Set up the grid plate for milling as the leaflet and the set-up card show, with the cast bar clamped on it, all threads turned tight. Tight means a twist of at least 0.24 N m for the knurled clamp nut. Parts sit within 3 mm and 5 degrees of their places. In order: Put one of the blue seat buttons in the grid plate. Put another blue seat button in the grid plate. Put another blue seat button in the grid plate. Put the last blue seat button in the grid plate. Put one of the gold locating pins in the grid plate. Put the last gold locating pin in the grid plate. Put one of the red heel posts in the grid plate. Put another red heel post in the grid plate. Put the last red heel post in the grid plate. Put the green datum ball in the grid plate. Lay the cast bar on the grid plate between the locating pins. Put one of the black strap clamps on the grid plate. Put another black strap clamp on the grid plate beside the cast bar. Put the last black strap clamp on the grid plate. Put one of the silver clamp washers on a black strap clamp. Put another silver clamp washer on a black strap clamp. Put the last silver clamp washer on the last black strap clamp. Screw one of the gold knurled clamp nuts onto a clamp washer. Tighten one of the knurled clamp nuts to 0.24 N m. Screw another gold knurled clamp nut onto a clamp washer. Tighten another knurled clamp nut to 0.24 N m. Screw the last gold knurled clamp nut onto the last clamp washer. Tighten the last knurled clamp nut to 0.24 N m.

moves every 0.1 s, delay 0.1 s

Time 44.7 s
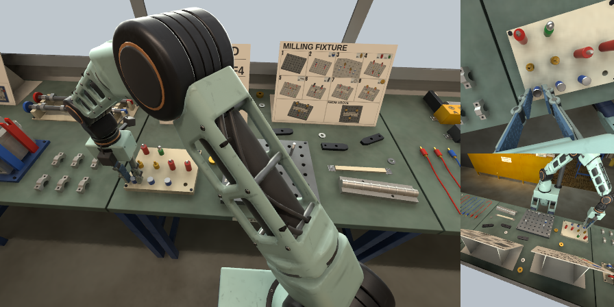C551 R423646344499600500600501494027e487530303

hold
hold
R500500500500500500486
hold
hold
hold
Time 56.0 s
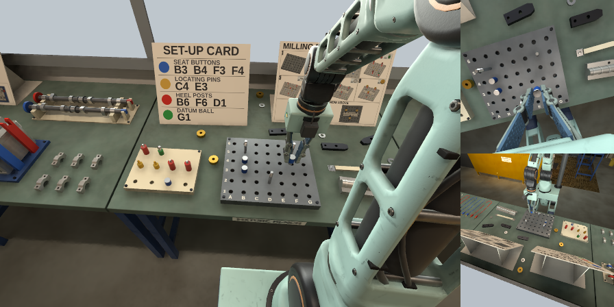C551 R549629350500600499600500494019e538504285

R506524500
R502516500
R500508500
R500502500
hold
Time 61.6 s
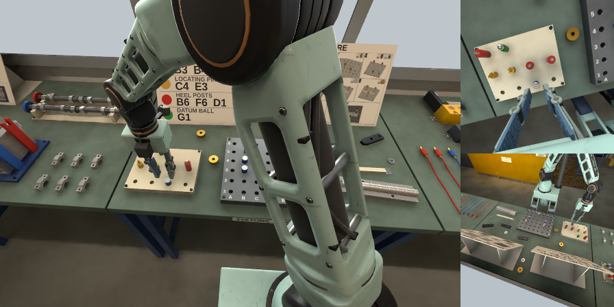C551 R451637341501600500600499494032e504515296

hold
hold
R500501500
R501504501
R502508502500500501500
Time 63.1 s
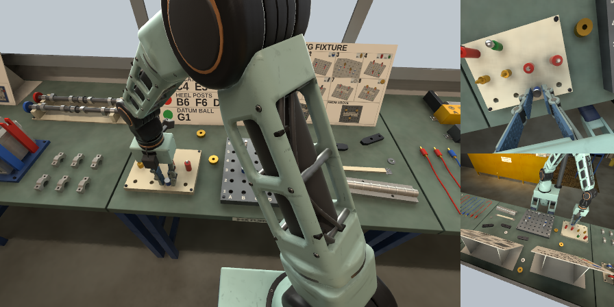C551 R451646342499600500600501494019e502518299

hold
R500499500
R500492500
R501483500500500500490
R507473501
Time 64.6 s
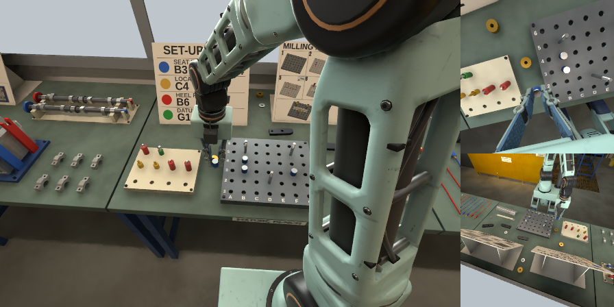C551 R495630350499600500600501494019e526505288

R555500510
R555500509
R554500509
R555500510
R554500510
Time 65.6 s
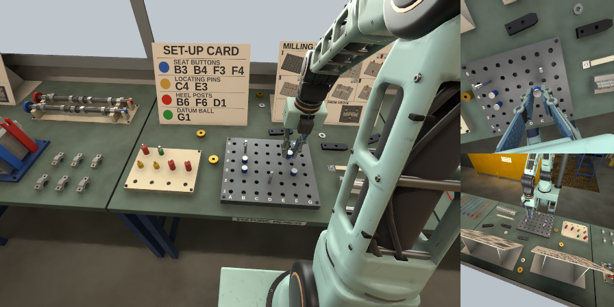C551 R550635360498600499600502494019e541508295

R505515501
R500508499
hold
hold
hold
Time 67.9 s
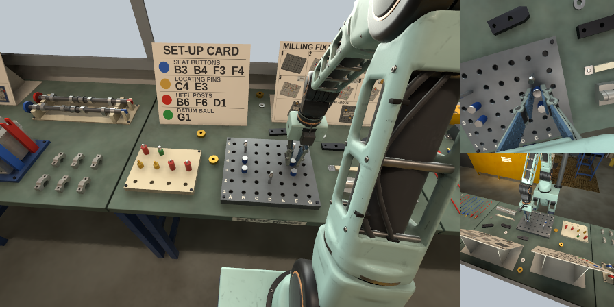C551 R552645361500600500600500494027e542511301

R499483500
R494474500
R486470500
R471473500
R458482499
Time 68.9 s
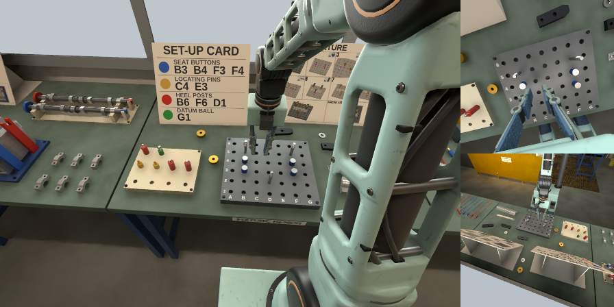C551 R517630360500600500600500494027e530506291

R446500500
R444500500
R445500499500501501503
R446500499
R445500500500500501500
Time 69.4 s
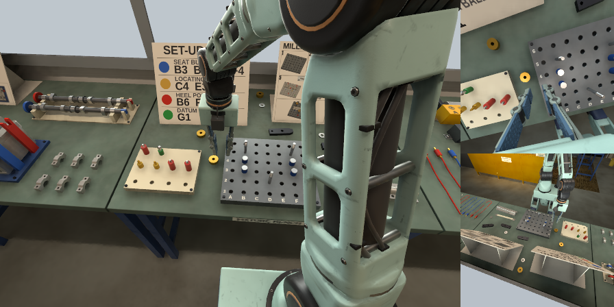C551 R487630359500600500600500493030e520509295

R445500500
R445500499
R444500499
R445500499
R446500500
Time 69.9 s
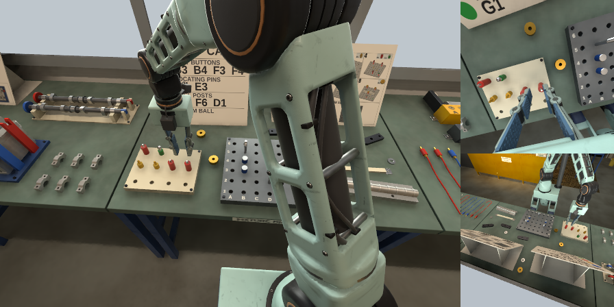C551 R457630359501600500600499494030e507516301

R446500500
R446501499
R448502499
R455505500
R466510500
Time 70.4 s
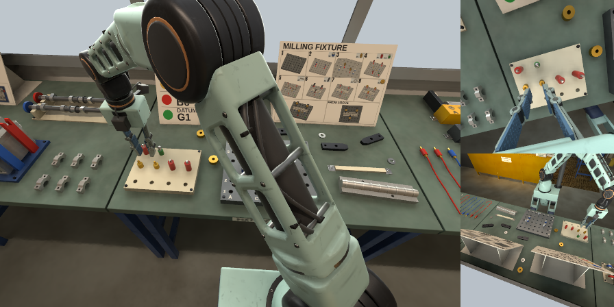C551 R430631359501600500600499494030e492528306

R480512500
R491512500
R498507500
hold
R500500500
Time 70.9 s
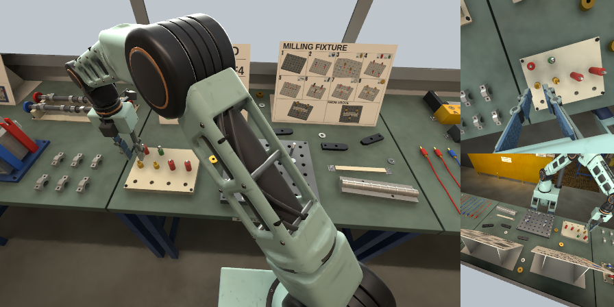C551 R424635358500600500600500494030e487532307

hold
R500501500
R501506500
R501512500
R500519501
R500522500
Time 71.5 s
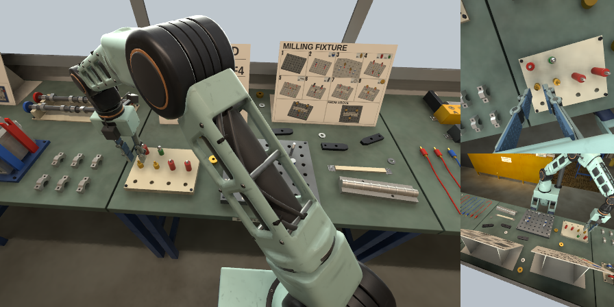C551 R424640359500600500600500494030e486534308

R500520500
R500513500500499500495
R500507500
R500503500
hold
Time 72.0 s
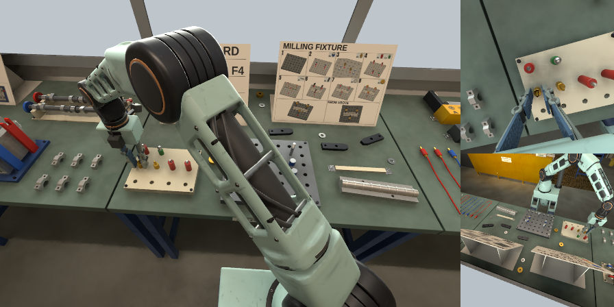C551 R424646359500600500600500494025e485536309

hold
R500500500500500500486
hold
hold
hold
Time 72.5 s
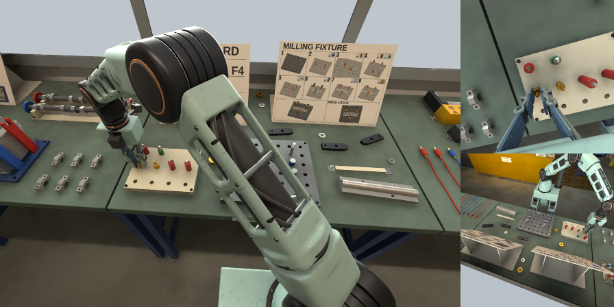C551 R424647358500600500600500494017e485536309

R500498500
R500492500
R501484500500501500490
R504472500500504500500
R508462501500507500500
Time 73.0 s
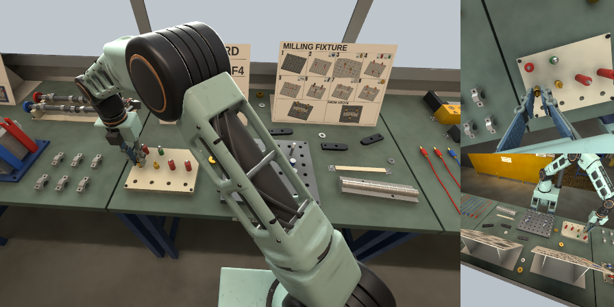C551 R425640358500600500600500492017e487533307

R519458501500508500500
R530462501499509500500
R541469501499510500500
R547478501499510500500
R550486502499510499500
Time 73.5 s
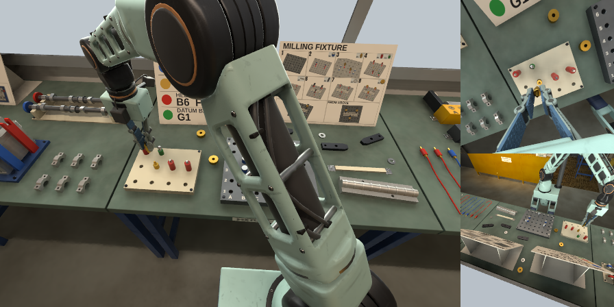C551 R442622359499600500597501475016e500519301

R552492502500510499500
R553496502500510499500
R553498502499510499500
R552499502499510499500
R553500502500510499500
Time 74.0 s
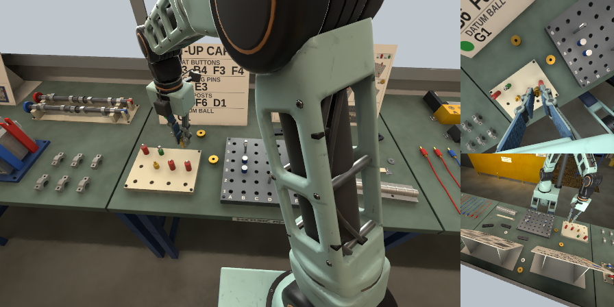C551 R470619360500600500590500457016e514510294

R553500502500509500500
R553501502500509500500
R553501502500510499500
R553503501499510499500
R552508502499510499500
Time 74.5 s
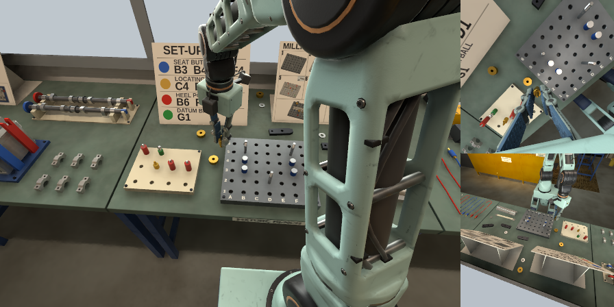C551 R499620362499600500581500442016e524506289

R550513502500510499500
R545521501500510499500
R538529501500509500500
R525533501500508500500
R514530501501507499500
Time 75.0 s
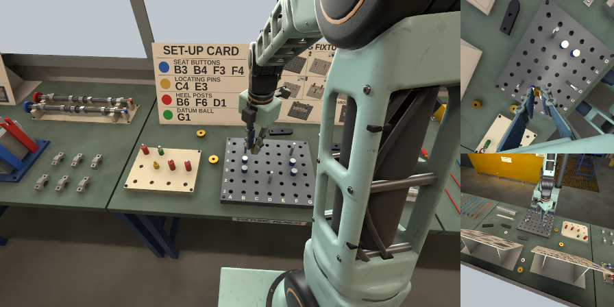C551 R521633362499600499570500428016e528508294

R506522500501504499500
R502515500500502500500
R500508500500501500500
hold
hold
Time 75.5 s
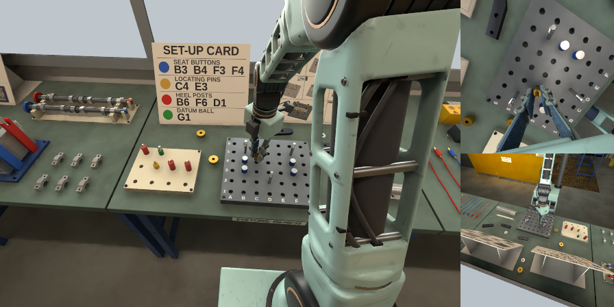C551 R522640362500600500566500425016e527510298

hold
R500500500
R501502500
R501504499
R500505499
R500504500
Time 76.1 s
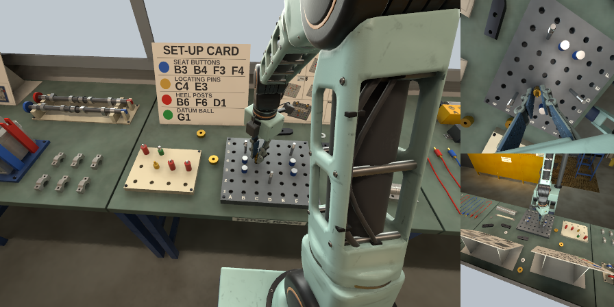C551 R522641362500600500566500425016e527510299

R500504501
R500505500
R500505500
R500505500
R500505500
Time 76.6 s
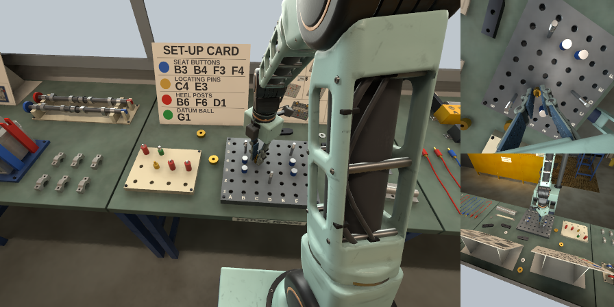C551 R522644362500600500566500425016e526511301

R500505500
hold
hold
R500501500500500500510
R500499500500500500508
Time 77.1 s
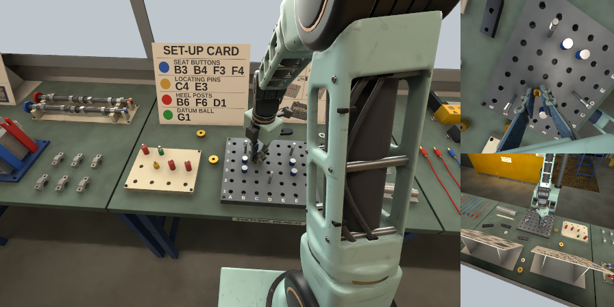C551 R522645362500600500566500425019e526512301

R500492500
R500482500
R498469500
R493459500
R481459499
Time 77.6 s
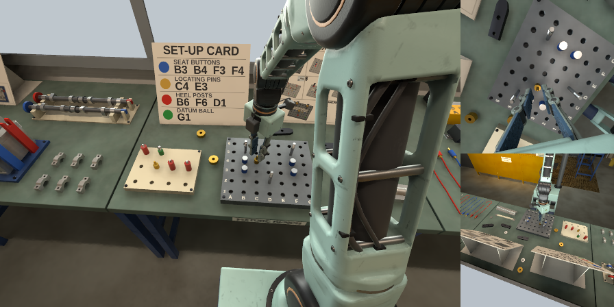C551 R521632362500600500566500425025e527507294

R468466498
R455477498
R448487497
R444495497
R443498497500500501505
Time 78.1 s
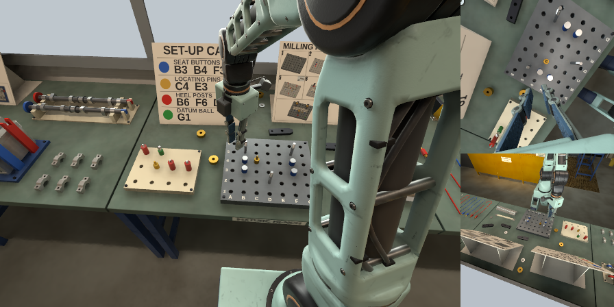C551 R497621361500600500566500425025e522506289

R444500497
R444500497
R443501497
R443501497
R443501497
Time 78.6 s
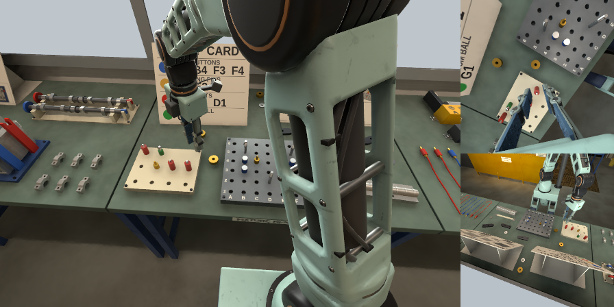C551 R467621359500600500566500425030e510511294

R444502497
R446508497
R451516498
R463524498
R478528499
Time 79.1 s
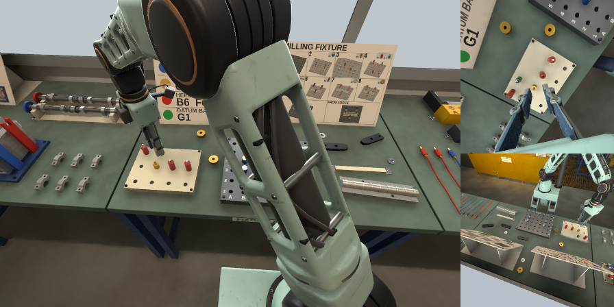C551 R441628357501600500566499425030e496521299

R490524500
R497517501
R500508500
hold
R500500500500500500500
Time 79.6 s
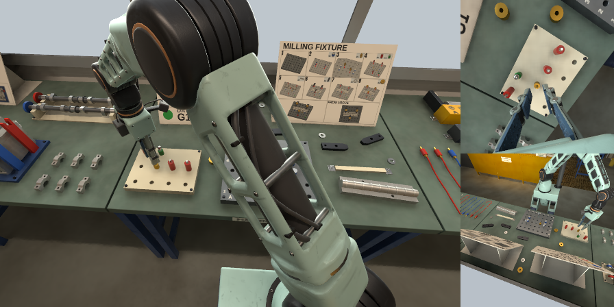C551 R438635357500600500566500425030e492524301

hold
hold
R501506501
R501513501
R501520501
R501522500
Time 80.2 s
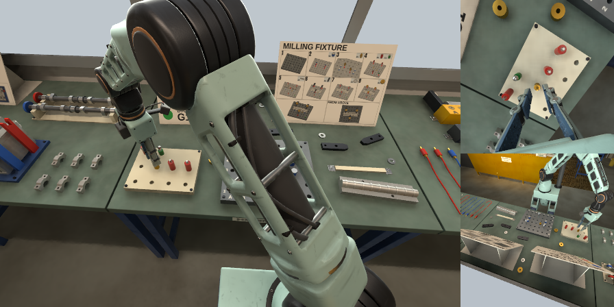C551 R438640358500600500566500425030e491526303

R500518500
R500513500500500500495
R500507501
hold
R500501500
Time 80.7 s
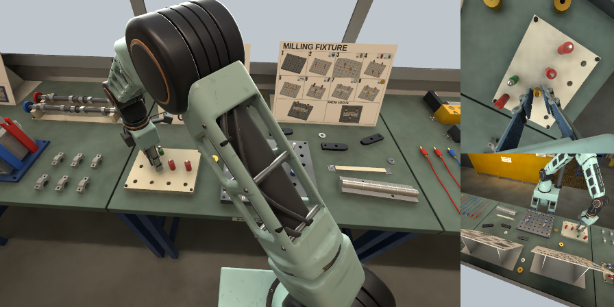C551 R438647358500600500566500425025e489529305

R500500499500500500486
hold
R500500500
hold
R500499500
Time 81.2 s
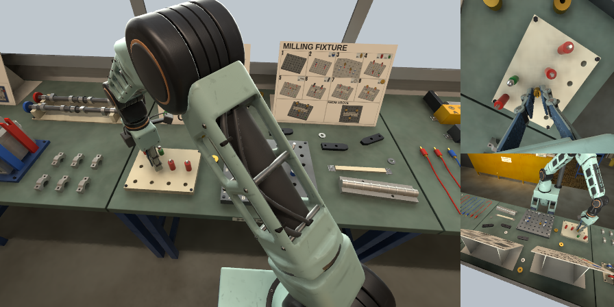C551 R438647358500600500566500425017e489529305

R500492500
R501482500500500500490
R504469500
R510460499
R522458498
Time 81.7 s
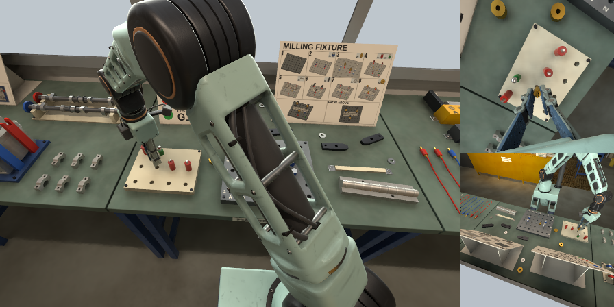C551 R440634358500600500566500425016e494523301

R533462498
R543470497
R550479496
R553487496
R555492496
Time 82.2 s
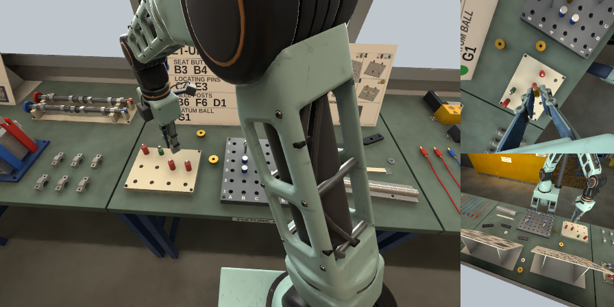C551 R463620356499600500566501425016e510511292

R555497496
R556499497
R554499496
R555500496
R555500496
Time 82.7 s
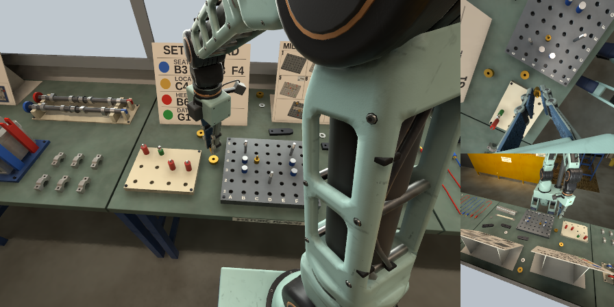C551 R493619354499600500566500425016e522504284

R556500496
R554501496
R554502496
R554506497
R553511497
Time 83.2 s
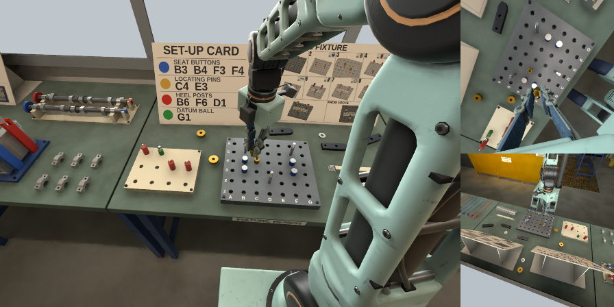C551 R523620352499600500566500425016e531502279

R548521497
R542529497
R528533498
R515531499
R506524499
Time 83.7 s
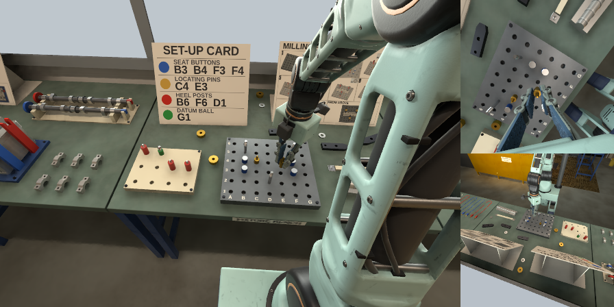C551 R541635351499600499566500425016e533505288

R502517499
R501508500
hold
R500500500
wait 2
R499502501
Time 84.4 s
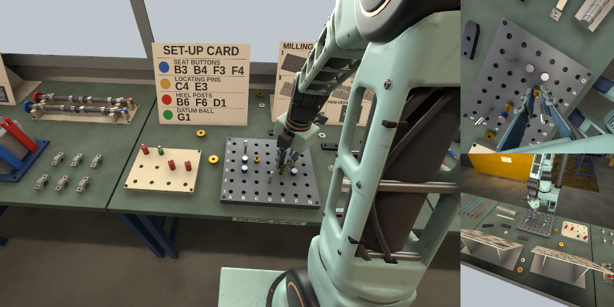C551 R542640351500600500566500425016e533506291

R499504502
R499505501
R500505500
R500505500
R500505500
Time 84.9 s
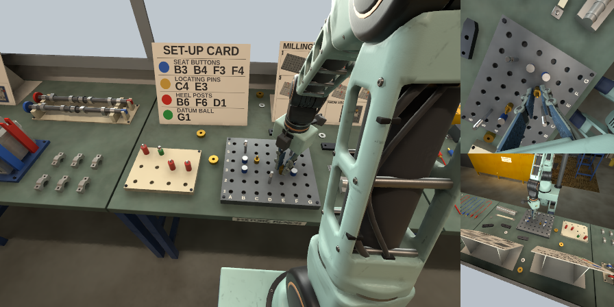C551 R542642351500600500566500425016e533507293

R500505500
R500505500
R500505500
R500505500
hold
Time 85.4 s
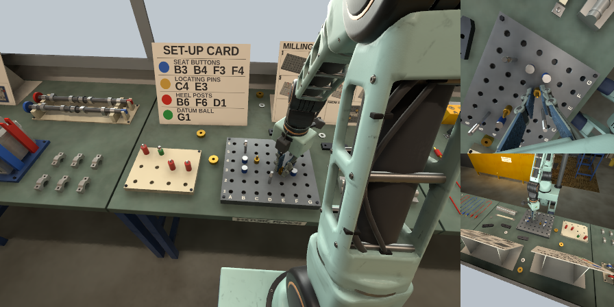C551 R542645351500600500566500425016e533508295

hold
R500500500
hold
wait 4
R500500500500500500510
R500500500500500500508
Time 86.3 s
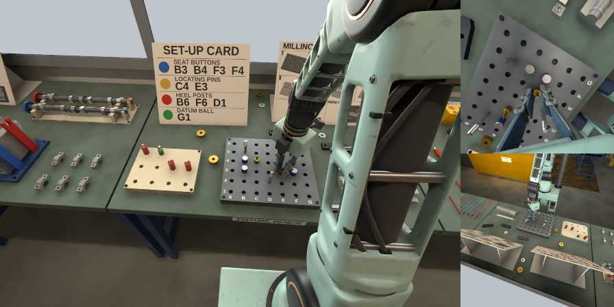C551 R542645351500600500566500425018e533508295

hold
hold
R500496500
R500489500
R499478500500499500500
